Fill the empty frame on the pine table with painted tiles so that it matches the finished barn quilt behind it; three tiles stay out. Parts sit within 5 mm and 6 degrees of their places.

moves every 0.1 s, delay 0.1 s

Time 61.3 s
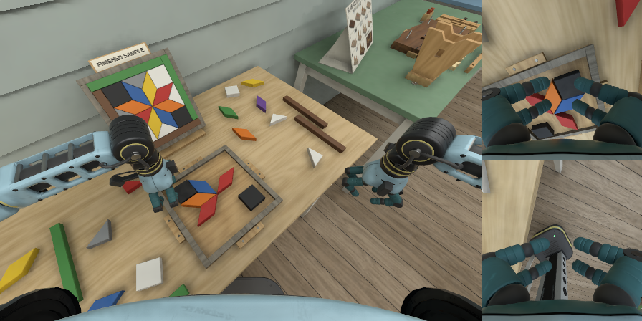C555 R581624306499600500588501453029t519478609i519522609m481522609r481478609e625555244 L444624309501600500469500595029t519523609i519478609m481478609r481523609e381571265 E500555

L420498495
L431497496
L449497497
L466499498
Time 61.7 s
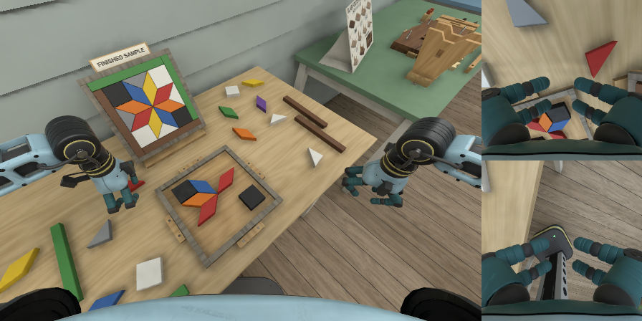C555 R581624306500600500588501453029t519478609i519522609m481522609r481478609e625555244 L421624308501600500469500595029t519523609i519478609m481478609r481523609e373558249 E500555

L481500499
L490500499
hold
hold
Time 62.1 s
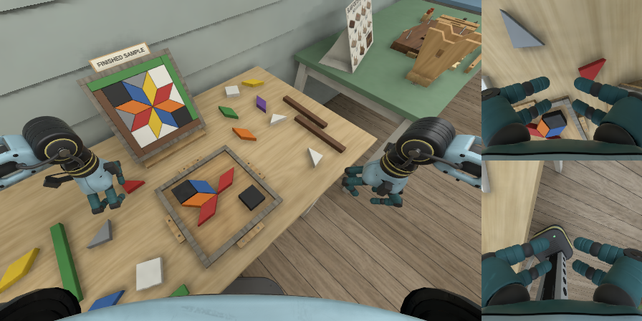C555 R581624306500600500588500453029t519478609i519522609m481522609r481478609e625555244 L416624308500600500469500595029t519523609i519478609m481478609r481523609e372556247 E500555

hold
L500500499
hold
hold
hold
hold
L501500499
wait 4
B501497504
